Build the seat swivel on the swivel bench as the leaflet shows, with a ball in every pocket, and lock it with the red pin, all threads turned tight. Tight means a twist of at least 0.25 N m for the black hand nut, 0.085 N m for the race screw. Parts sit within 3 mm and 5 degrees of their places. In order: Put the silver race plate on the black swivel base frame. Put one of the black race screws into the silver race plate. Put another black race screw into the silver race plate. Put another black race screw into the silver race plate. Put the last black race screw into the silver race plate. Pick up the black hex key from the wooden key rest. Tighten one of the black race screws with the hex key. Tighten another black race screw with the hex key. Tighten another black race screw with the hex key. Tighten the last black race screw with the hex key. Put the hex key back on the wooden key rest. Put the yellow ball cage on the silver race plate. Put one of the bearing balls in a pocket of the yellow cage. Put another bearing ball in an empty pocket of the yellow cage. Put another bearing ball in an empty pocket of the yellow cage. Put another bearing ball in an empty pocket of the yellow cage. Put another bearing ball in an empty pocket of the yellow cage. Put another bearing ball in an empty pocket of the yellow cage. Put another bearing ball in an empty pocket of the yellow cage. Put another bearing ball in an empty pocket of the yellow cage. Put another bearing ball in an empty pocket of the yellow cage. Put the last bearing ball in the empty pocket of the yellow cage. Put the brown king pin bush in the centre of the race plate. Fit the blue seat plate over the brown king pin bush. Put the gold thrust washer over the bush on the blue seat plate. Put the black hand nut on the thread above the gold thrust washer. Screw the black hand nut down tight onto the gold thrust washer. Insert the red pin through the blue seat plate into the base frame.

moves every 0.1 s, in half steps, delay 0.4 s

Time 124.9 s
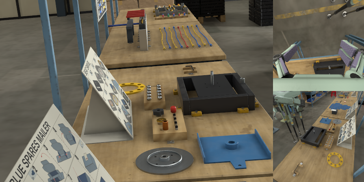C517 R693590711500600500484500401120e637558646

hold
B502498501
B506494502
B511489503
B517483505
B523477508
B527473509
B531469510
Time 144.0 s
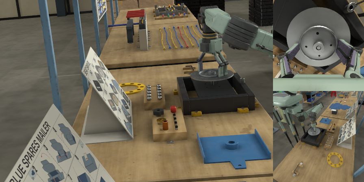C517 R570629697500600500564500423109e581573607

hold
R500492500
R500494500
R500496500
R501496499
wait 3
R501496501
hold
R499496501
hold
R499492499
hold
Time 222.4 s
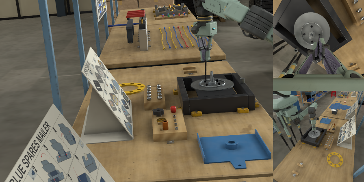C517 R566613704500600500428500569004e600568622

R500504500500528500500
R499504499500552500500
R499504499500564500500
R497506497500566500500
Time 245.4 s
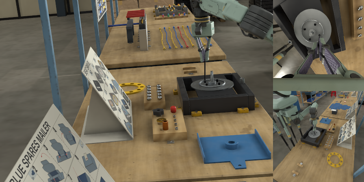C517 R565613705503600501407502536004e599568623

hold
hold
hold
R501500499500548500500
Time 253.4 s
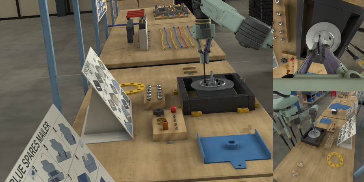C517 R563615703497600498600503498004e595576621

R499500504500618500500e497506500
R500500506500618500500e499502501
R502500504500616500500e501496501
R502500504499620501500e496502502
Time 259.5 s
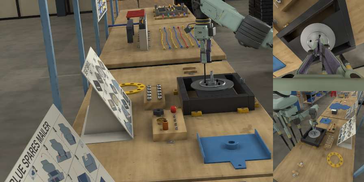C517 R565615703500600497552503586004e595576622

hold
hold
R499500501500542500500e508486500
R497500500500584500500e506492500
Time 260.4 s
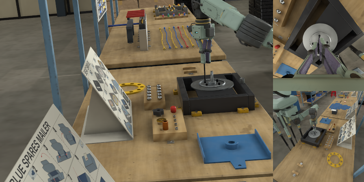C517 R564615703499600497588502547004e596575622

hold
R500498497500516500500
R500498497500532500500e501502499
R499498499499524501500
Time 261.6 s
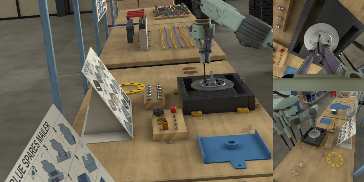C517 R564615702498600498597503526004e595576621

hold
hold
R500500500500516500500
R500500500500532500500e499504499
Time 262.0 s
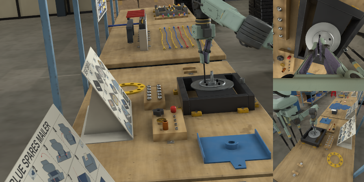C517 R564615702498600498594503534004e596576622

R500500500500524500500
hold
hold
R497500500499548499500e503494500
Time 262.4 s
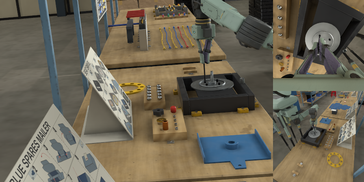C517 R564615702498600498596503527004e595576621

R496500502499594499500e501500499
R497500503500610500500e500506497
R501500499500464500500e500500500
hold
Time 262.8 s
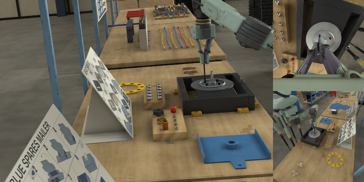C517 R564615702497600498599503515004e596576621

hold
hold
hold
R499500501500518500500
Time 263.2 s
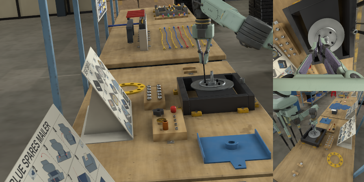C517 R563615703497600499600503492004e596576621

R499500501500532500500e499502499
R499500501500524500500
R500500500
hold
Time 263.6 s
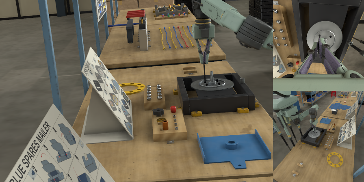C517 R563615702498600498600502503004e595577621

hold
R499500501500540500500e504496498
R497500503500580500500e500502500
R496500504500596500500e503496500
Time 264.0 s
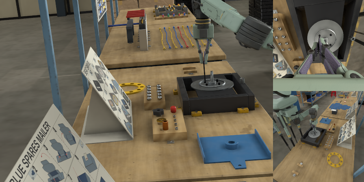C517 R563615703497600499599502488004e595576621

R499500499500468500500e500500500
hold
hold
hold
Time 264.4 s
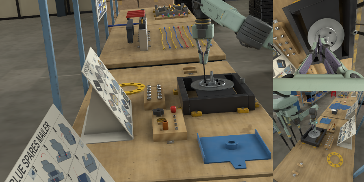C517 R563615703497600500586502448009e596575621

hold
R500500503500520500500
R500500503500532500500e497502500
R499500501500524500500
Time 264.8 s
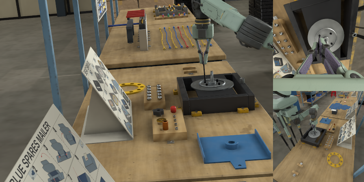C517 R563615703497600499597502477004e596576621

hold
hold
R499500501500494500500
R500500500500482500500
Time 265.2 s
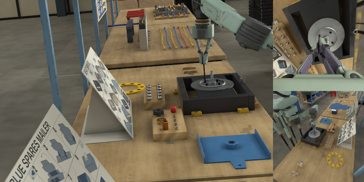C517 R563615703497600499593502464005e596576621

R500490500500486500500
R500482497500486500500
R502480491500452500500
R506488484500412500500
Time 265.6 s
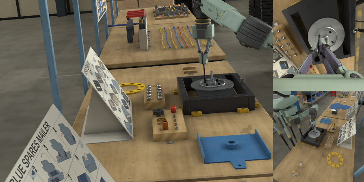C517 R563615703497600499595502470004e596575621

R507500474500392500500e545462489
R507502468500390500500e543476485
R507500466500390500500e532496483
R508498467500390500500e527500484
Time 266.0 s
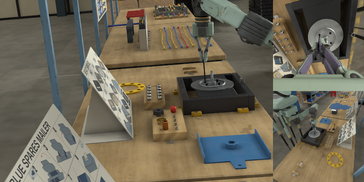C517 R564613701498600498600502506004e601568621

R506500476500390500500e522500487
R506500484500388500500e517496493
R504500496499390499500e507494498
R503500503499388499500e501496501
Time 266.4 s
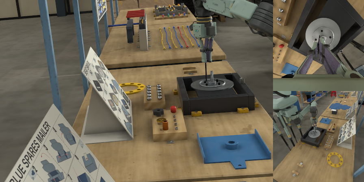C517 R565613694500600497563502578004e608566618

R502500504499388501500e496504502
R500500506499392501500e496506499
R499500504500388500500e499500499
R499500504501398499500e500500500
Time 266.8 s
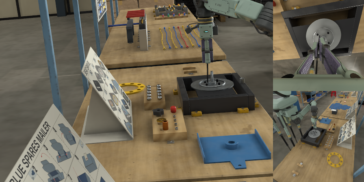C517 R566613692502600498494502600004e610565617

R499500501500434500500e500502500
R499500501500476500500
hold
hold
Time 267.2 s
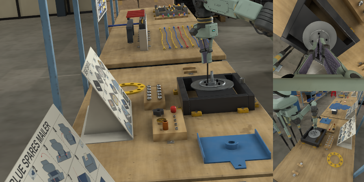C517 R566613693503600500418503557004e610566617

R500500500500500500500
hold
hold
R497500492
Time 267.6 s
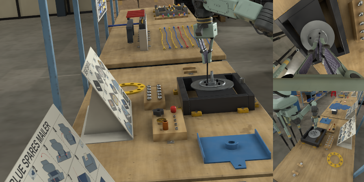C517 R566613694503600500412503547004e610566617

R493500483
R494502486
R497504495
R500506500
R501506501
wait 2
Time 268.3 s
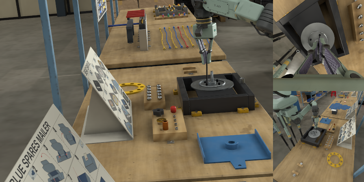C517 R565613691503600500412503547004e611567616

R501502499500546500500
R501504496500594500500
R500504494501612499500e468552493
R498504496500612500500e481530497
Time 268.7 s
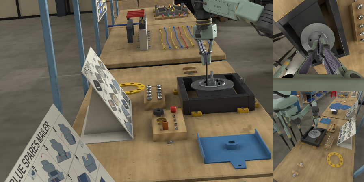C517 R565614691503600500412503547004e611567616

R498504496500612500500e497504500
R497504497500612500500e504494501
R497504497500614500500e501502499
R497504497500614500500e501504499
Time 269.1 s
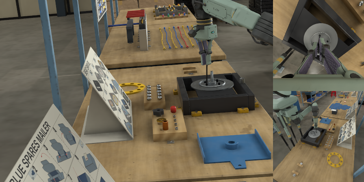C517 R565614690503600499459502591004e606575615

R494504497500614500500e505498497
R496504499500612500500e503502497
R494504500500612500500e500506497
R494504500500614500500e505500497
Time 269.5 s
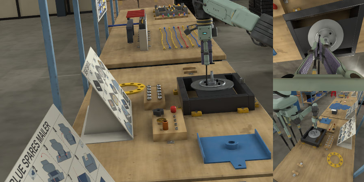C517 R565614690500600497540503591004e606575615

R496504502500614500500e500510497
R496504502500612500500e498512496
R496504504500616500500e501502499
R496504504500612500500e501502499
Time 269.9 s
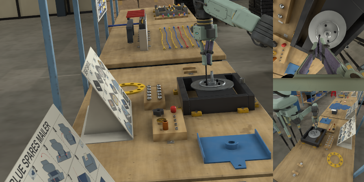C517 R563614689498600498598502520004e607575614

R499504504500614500500e499506499
R499504504501614499500e501502499
R500504506500614500500e496508499
R502504504500612500500e494508500
